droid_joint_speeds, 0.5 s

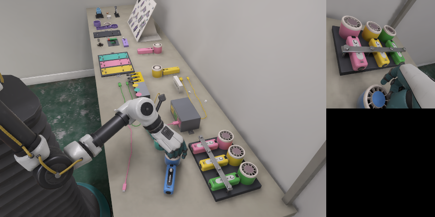R joints 6 18 95 -17 -86 77, 428 -430 59, 9 2 -100, 26 -97 0, 49, tips 15 2 125, 15 90 125, 6 43 74, -10 41 66, -21 39 60. Torso joints 410. Base. Camera 20 -756 729, 55 51 -66, 69 -72 1

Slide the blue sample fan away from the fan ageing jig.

[-0.01, -0.02, -0.07, -0.02, 0.08, 0.03, 0.66, 0.002, 0.025, -0.030, 0.002, -0.024, -0.034, 0.000, 0.000, 0.000, 0.000, 0.000, 0.000, 0.000, 0.000, 0.000, 0.000, 0.000, 0.000, 0.000]
